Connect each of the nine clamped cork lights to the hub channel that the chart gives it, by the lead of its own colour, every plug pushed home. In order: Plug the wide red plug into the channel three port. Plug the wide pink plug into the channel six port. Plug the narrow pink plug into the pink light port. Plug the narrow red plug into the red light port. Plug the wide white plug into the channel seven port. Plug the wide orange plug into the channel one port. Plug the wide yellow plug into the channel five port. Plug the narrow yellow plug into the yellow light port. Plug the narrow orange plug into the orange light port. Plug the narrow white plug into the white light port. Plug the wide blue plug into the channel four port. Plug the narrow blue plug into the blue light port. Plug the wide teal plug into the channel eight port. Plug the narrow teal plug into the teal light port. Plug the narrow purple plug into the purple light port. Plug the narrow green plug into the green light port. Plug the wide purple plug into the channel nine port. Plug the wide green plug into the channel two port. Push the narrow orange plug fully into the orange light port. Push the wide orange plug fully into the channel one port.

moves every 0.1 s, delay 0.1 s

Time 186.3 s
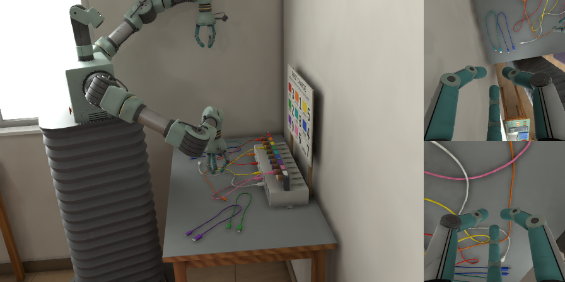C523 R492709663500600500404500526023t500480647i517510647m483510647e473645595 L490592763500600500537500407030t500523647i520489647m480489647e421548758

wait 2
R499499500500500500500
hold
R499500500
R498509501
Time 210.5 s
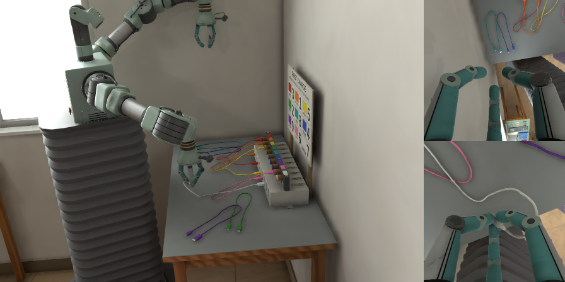C523 R473697619506600503412507454007t500491642i511505644m489506644e457613553 L490592763500600500537500407030t500523647i520489647m480489647e421549758

R566479485508523479500
R569481492507521478500
R570485499506519477500t500499500
R571488503505518477500i478498488
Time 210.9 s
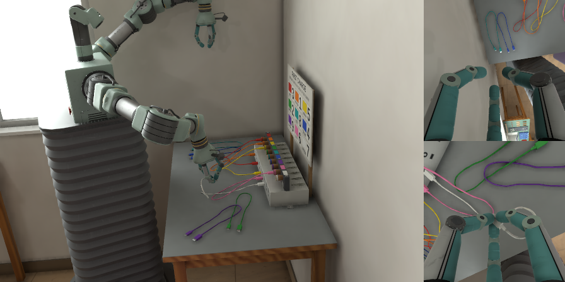C523 R495691615530595506407530478007t500491643i511505644m489506644e454611550 L490592763500600500537500407030t500523647i520489647m480489647e421549758

R571493506504516477500m522498487
R570497508503515477500
R569503508502511478500
R565508508501508480500e523518528
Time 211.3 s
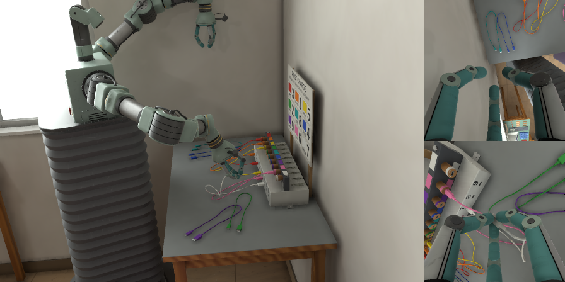C523 R521690617555584502416555495007t500490642i511505644m489506644e460614555 L490592763500600500537500407030t500523647i520489647m480489647e421549758

R559513506500504485500e521516527
R551516504e519512525
R539516502t500500501
R527513501
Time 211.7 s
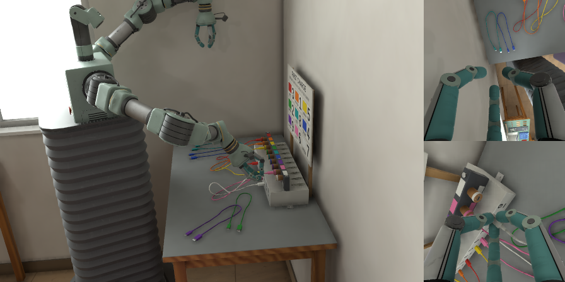C523 R536694618562578501422562497007t500490643i511505644m489506644e466619563 L490592763500600500537500407030t500523647i520489647m480489647e421548758

R515507502
R507503501
hold
hold
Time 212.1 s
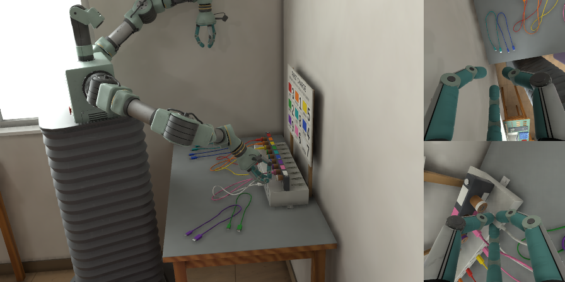C523 R541697618563578501422563497007t500491643i511505644m489506644e467620565 L490592763500600500537500407030t500523647i520489647m480489647e421548758

hold
hold
hold
R498498501
R498497502
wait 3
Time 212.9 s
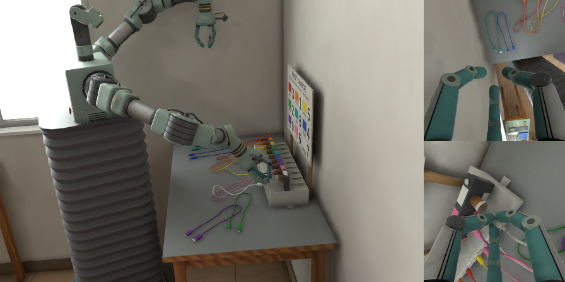C523 R541697618563578501422563497007t500491643i511505644m489506644e467620565 L490592763500600500537500407030t500523647i520489647m480489647e421548758

Rt500499500
hold
hold
R503498500500500501500
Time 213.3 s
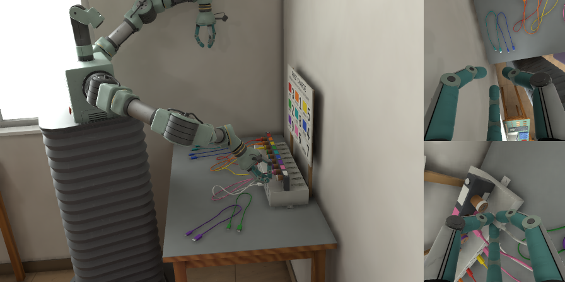C523 R541697618563578501422563497007t500490643i511505644m489506644e467620565 L490592763500600500537500407030t500523647i520489647m480489647e421548758

R507497501499500502500
R509497501
R508497501
R505498501
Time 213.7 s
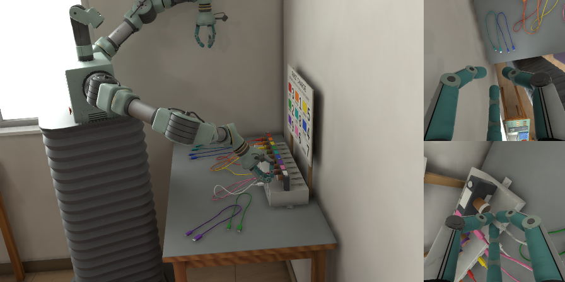C523 R543696618561579500421561496007t500490643i511505644m489506644e469619567 L490592763500600500537500407030t500523647i520489647m480489647e421548758

R504498501
R504498500
R505498500m522497488
hold
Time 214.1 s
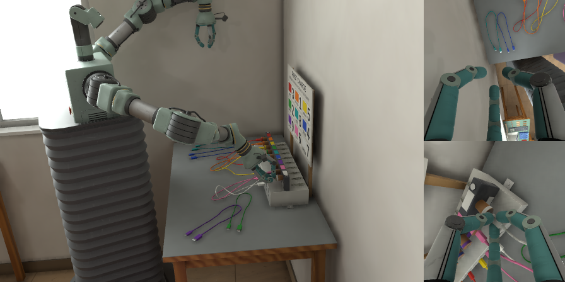C523 R545696618561579500421561496008t500490643i511506644m489507644e469619568 L490592763500600500537500407030t500523647i520489647m480489647e421548758

hold
R502498501
Rm521495488
Rt500499501
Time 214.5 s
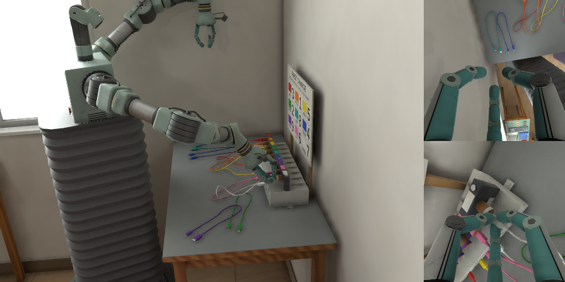C523 R545696618561579500421561496008t500490643i511507644m489508644e469619568 L490592763500600500537500407030t500523647i520489647m480489647e421548758

hold
R501498501i478497487
R498498501
R494498501
R491498500
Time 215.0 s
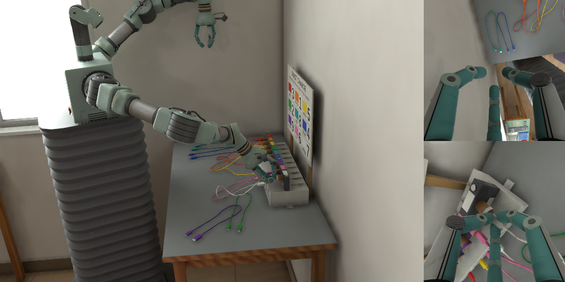C523 R545696618561579500421561496008t500490643i511507644m489508644e469619568 L490592763500600500537500407030t500523647i520489647m480489647e421549758

R489498500m522495487
R490498500i477496487
hold
Ri478497487
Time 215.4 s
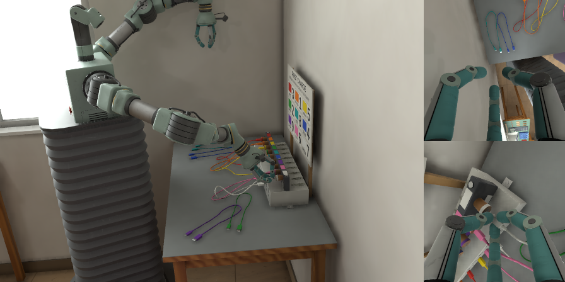C523 R542696618561579500421561496009t500489644i511506644m489507644e468619566 L490592763500600500537500407030t500523647i520489647m480489647e421548758

hold
hold
R493489500501499500500
R487479496502499500500
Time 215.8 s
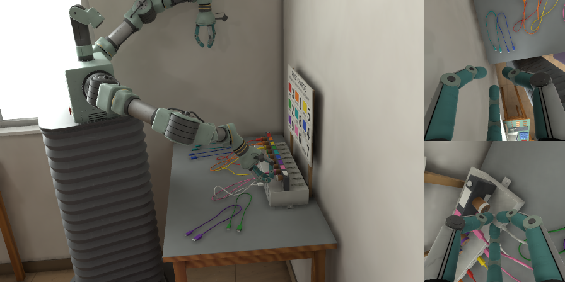C523 R542696618561579500421561496009t500489644i511506644m489507644e468619566 L490592763500600500537500407030t500523647i520489647m480489647e421548758

R480470482
R474469466
R472480450
R472495441
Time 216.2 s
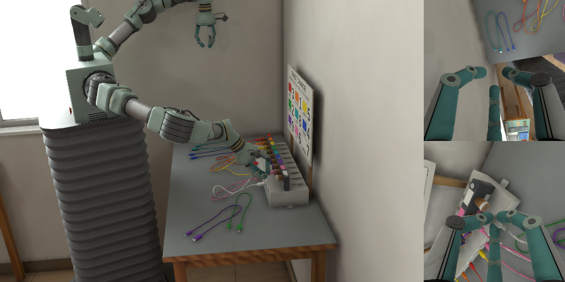C523 R536688612562579502421562497009t500489644i511506644m489507644e460614556 L490592763500600500537500407030t500523647i520489647m480489647e421548758

R474511438
R475523438
R477531440
R479537442
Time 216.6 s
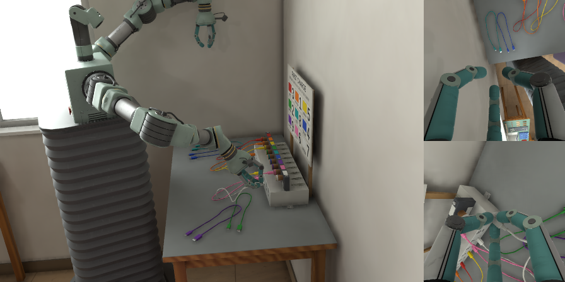C523 R528692593561579502421561497009t500489644i511506644m489507644e448612545 L490592763500600500537500407030t500523647i520489647m480489647e421548758

R481543447i478497488
R483547452
R486548461
R489546472
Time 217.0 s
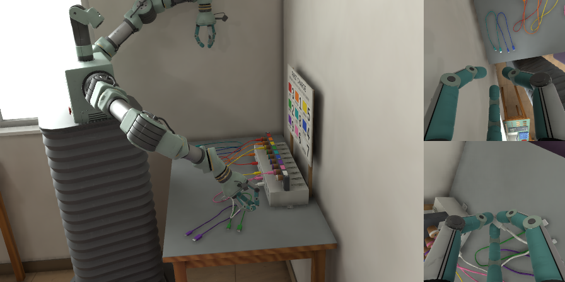C523 R523706576561579502421562497009t500489644i511506644m489507644e444613543 L490592763500600500537500407030t500523647i520489647m480489647e421548758

R492538483
R495529491i485495491m517496491
R497517496i494499497m506499497
Rt500499500i500501500m499500500
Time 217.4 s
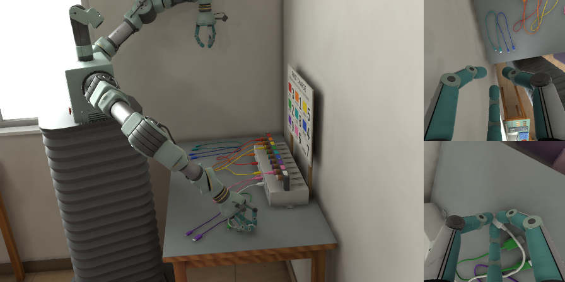C523 R521718570561579502421561496009t500489644i511505644m489507644e445618544 L490592763500600500537500407030t500523647i520489647m480489647e421549758

Rt500498500i501502500m498502500
Ri501502500
Rt500498500
hold
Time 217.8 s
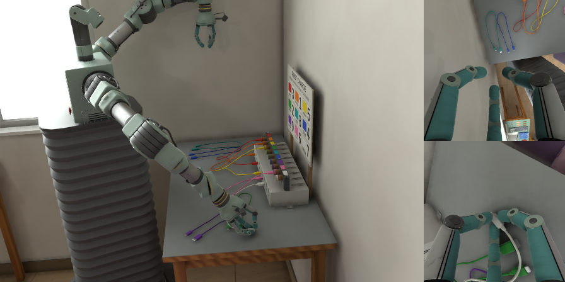C523 R521719570561579502421561497014t500487644i514507645m486508645e445619545 L490592763500600500537500407030t500523647i520489647m480489647e421548758

hold
hold
R499495501501501501500
R499492501501502503500m501500500
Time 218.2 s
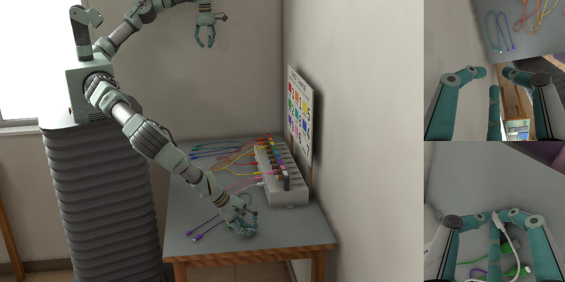C523 R521719570561579502421561497015t500487644i514508645m486509644e445619545 L490592763500600500537500407030t500523647i520489647m480489647e421548758

R500490500501503507500
R500490500500504510500i499499499
R500491500500504513500
R499492501500505514500
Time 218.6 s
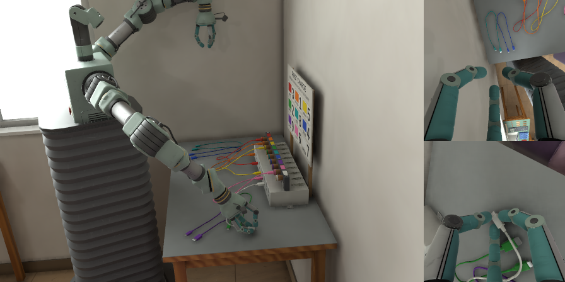C523 R521717570554584500416554500014t500487644i514508644m486509645e447616545 L490592763500600500537500407030t500523647i520489647m480489647e421548758

R499493502500506516500e516491510
R499493503500506517500i499500500e519492513
R499493503501507519500m502500499
R499492504501507521500
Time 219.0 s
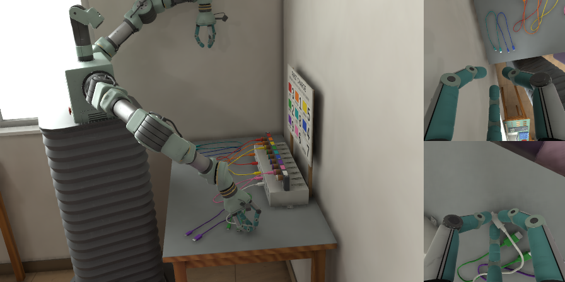C523 R521716570541591498409541505014t500487644i514507644m486509645e451613548 L490592763500600500537500407030t500523647i520489647m480489647e421548758

R498491506502508523500
R498491508503509524500
R498491510504509523500
R497491510504508521500i498500499
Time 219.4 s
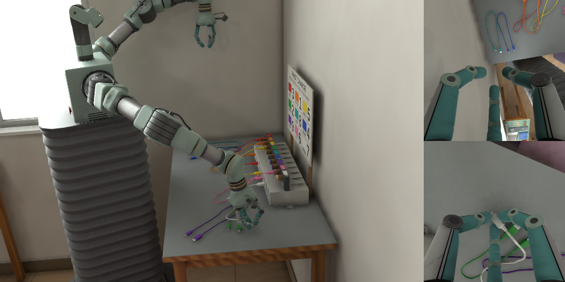C523 R520714571518598497403518515014t500487644i514508644m487509644e458613553 L490592763500600500537500407030t500523647i520489647m480489647e421548758

R497492509504506517500
R497492508503505513500
R497494506502503508500
hold
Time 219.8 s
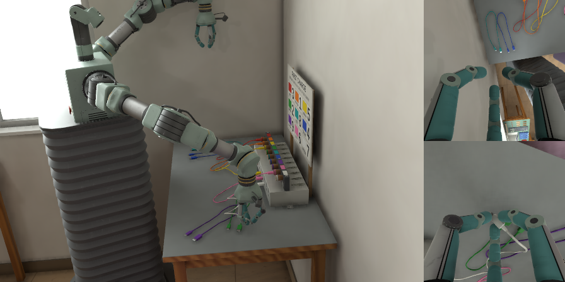C523 R519712573499600501402499522014t500487644i513508644m487509644e463613558 L490592763500600500537500407030t500523647i520489647m480489647e421548759

hold
Rm501500500
hold
hold
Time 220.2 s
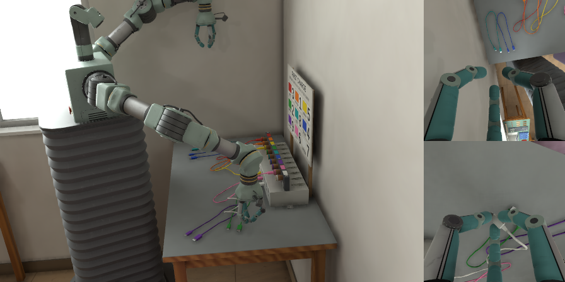C523 R519712574497600502403497522014t500487644i513508644m486509644e463613559 L490592763500600500537500407030t500523647i520489647m480489647e421548759

hold
hold
hold
Ri499499500
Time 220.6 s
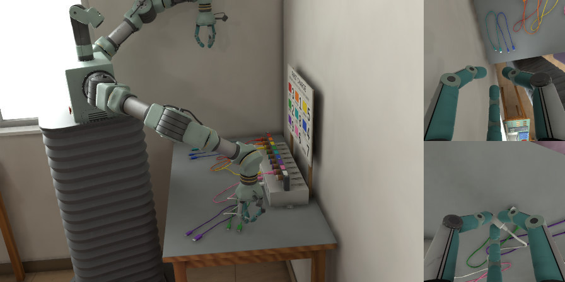C523 R519712574497600501403497522014t500487644i513508644m486509645e463613559 L490592763500600500537500407030t500523647i520489647m480489647e421548759

Rt500495502i503502502m497501501
Rt500501500i496497499m505496498
Rt500508497i488493493m513492493
Rt500514493i482490489m518489489
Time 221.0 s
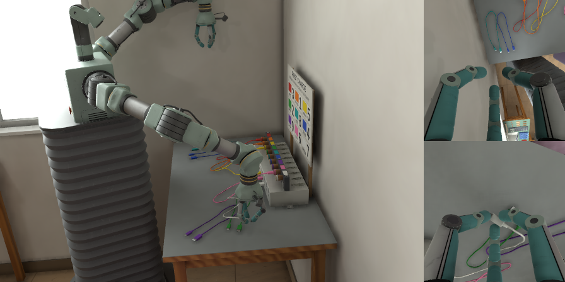C523 R519712574497600501403497522014t500485645i513507645m487508644e463613559 L490592763500600500537500407030t500523647i520489647m480489647e421548759

Rt500512494i486492491m514492491
Rt500494503i505504504m494503504
Rt500498502i501501502m499501502
R499497501t500496505i505503506m495503506
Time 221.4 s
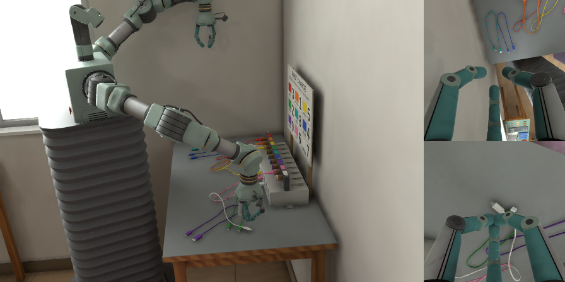C523 R519712574497600501403497522002t500490643i507504642m493504642e463613559 L490592763500600500537500407030t500523647i520489647m480489647e421548759

R499496501t500499503i502502504m498502504
R499494501t500501502i501501503m499501503
R498493500t500504500i497499501m503499501
R498494500t500505500i496498500m504498500
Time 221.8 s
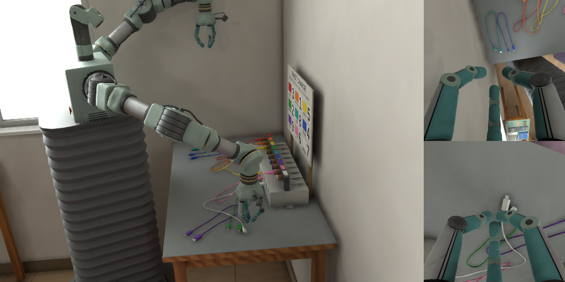C523 R519711574497600501403497522007t500489647i510506647m490506647e463613558 L490592763500600500537500407030t500523647i520489647m480489647e421548759

Rt500505500i496497500m504497500
Rt500505500i495497500m505497500
Rt500504498i495497497m505497497
Rt500505498i494496497m506496497
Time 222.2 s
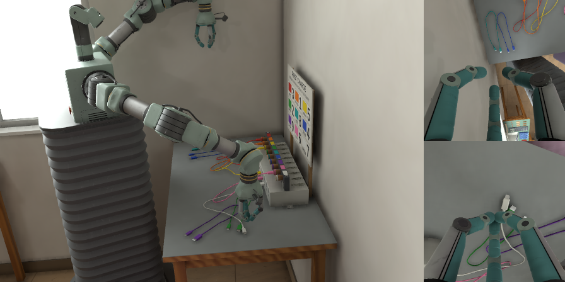C523 R519710574497600501403497522000t500493647i507504648m493504648e463613558 L490592763500600500537500407030t500523647i520489647m480489647e421548759

Ri494496496m506496496
Rt500505498i494496497
R498498501500502500500
R498499500499508498500t500499498i499499498m501499498
R497500499498516496500t500490499i508504499m492504499
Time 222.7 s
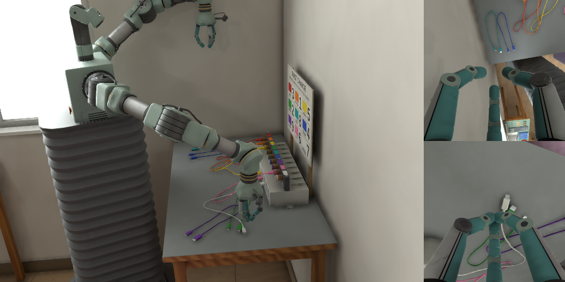C523 R519710574497600501403497524000t500493647i507504647m493504647e463613558 L490592763500600500537500407030t500523647i520489647m480489647e421548759

R496501497496526494500t500488499i513507499m488507499
R496501496495533492500t500487500m488507500
R496500496495537491500m492505501e499495497
R496500497494538491500e501494500
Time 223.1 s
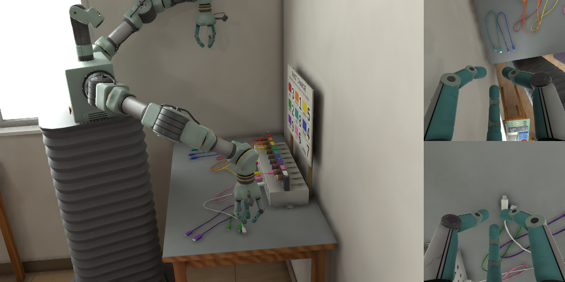C523 R519711573504600496415506553026t500479646i518510646m482510646e461611556 L490592763500600500537500407030t500523647i520489647m480489647e421548759

R496500498494537492500
R497500498493537493500
R497500498492538493500
R497501498491538494500
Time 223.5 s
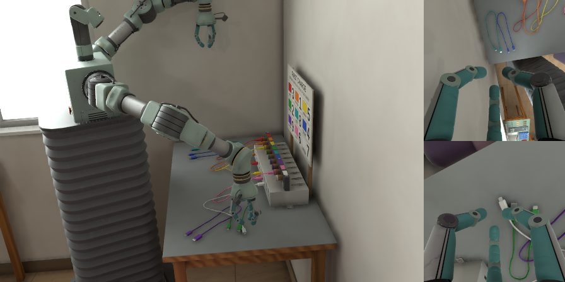C523 R518712571509599486444517581029t500478646i519511646m481511647e462610556 L490592763500600500537500407030t500523647i520489647m480489647e421548758

R497501497491537495500e511506513
R498501497491533496500
R498500497493527498500t500504499i494497498m506496498
R498499498494520499500t500502500i498499500m502499500
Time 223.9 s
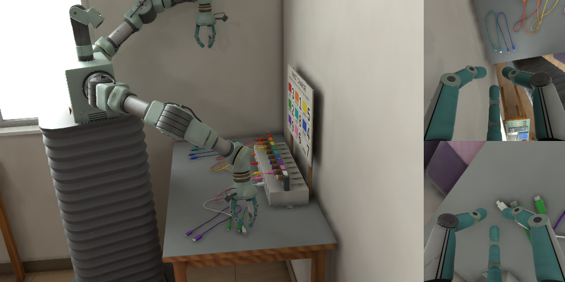C523 R517713570506596474477527594027t500478646i519511646m481511646e465611560 L490592763500600500537500407030t500523647i520489647m480489647e421548758

R498499499497513499500t500505498i493496497m508495496
Rt500498501i502501501m499501501
Rt500504499i495497498m506497498
Rt500497502i503502502m497502502
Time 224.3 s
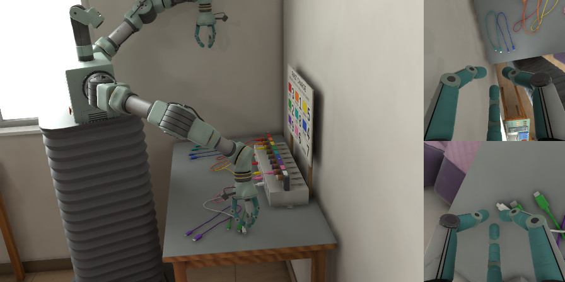C523 R517713569504596471488529595020t500481646i515509645m485508645e466612561 L490592763500600500537500407030t500523647i520489647m480489647e421548758

Rt500503499i496498499m504498499
Rt500498501i503502502m496502502
R498498500499499500500t500495500i506503501m493504501
R496500497496499500500t500494501
R493503494493499499500
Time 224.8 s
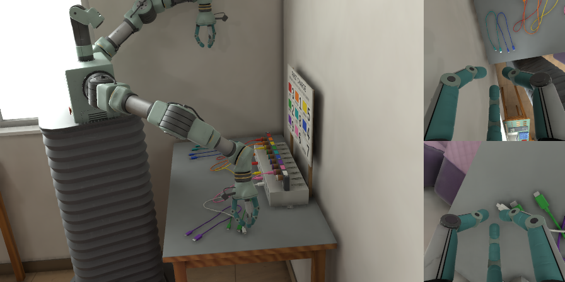C523 R517713569504595470488530595025t500479646i518510646m483510646e466612561 L490592763500600500537500407030t500523647i520489647m480489647e421548758

R491505492490499499500
R491506492490499498500
R493509495492499499500e502511506
R496511497t500501500i499500500m501499500
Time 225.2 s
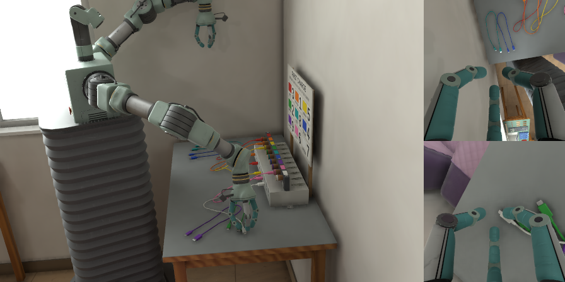C523 R515715567505592462487539591032t500476647i521512646m479512647e467613563 L490592763500600500537500407030t500523647i520489647m480489647e421548758

R497512499t500505499i494497498m506496498
R498510499t500504500i497498500m503498500
R499507500t500504498i495497498m505497498
R500504501t500509496i489494495m511494495
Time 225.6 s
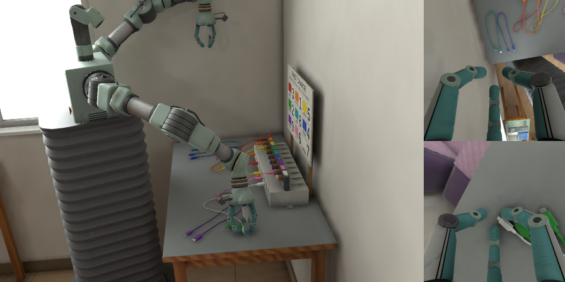C523 R515719566505591459487541590024t500480646i517510646m483510646e467616564 L490592763500600500537500407030t500523647i520489647m480489647e421548758

R502502502500498499500t500502499i497499499m503499499
R505500503500496500500t500505498i494497497m506496497
R508499503500494500500t500506498i491495496m509495496
R510499505500491500500t500496502i505504503m494504503
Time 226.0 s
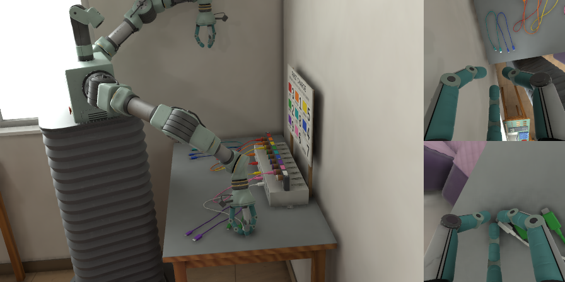C523 R516720566506591459485541590012t500485644i513506643m488506643e468617565 L490592763500600500537500407030t500523647i520489647m480489647e421548758

R511499507500489500500i507506505m492506505
R510499509500488500500t500492504i510508506m488509506
R509499511500488500500i506506503m494505503
R507500513501489499500m494505503
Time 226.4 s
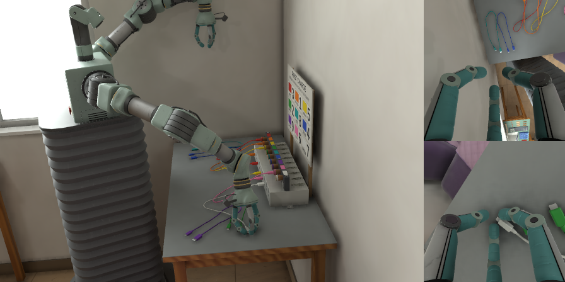C523 R519720568510591460475541588022t500480646i519507647m484508646e468617566 L490592763500600500537500407030t500523647i520489647m480489647e421548758

R505501513501490499500i501507502
R503501512501493500500
R501501509500495500500i500507501m496505502
Ri499508501
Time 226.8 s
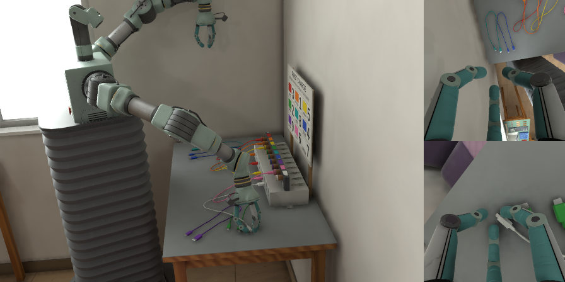C523 R521719571514591461466541585025t500480647i520507647m483509646e469618567 L490592763500600500537500407030t500523647i520489647m480489647e421548758

Ri498508501m496506502
Ri498508501
Ri498508501
Ri498508501m496506502
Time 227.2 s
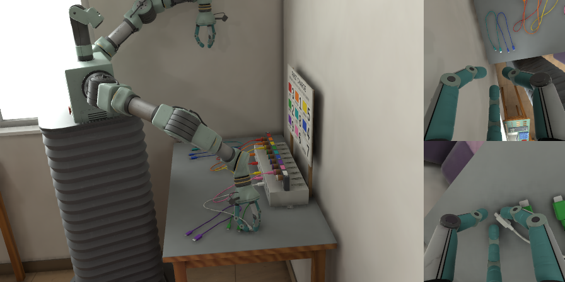C523 R522719572515591461465542584025t500480647i519509647m483509646e469618567 L490592763500600500537500407030t500523647i520489647m480489647e421548758

Ri498508501m496506502
Ri498508501
Rm496506502
hold
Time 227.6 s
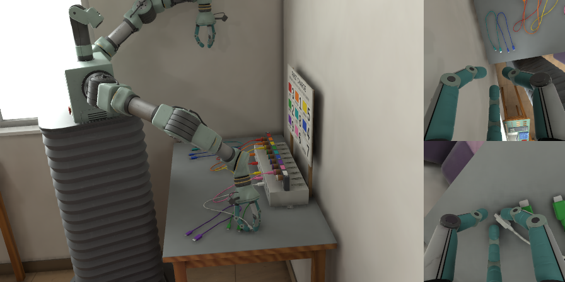C523 R522719572515591461465542584024t500480647i518510647m482509647e469618567 L490592763500600500537500407030t500523647i520489647m480489647e421548758

hold
Rm497506502
hold
hold
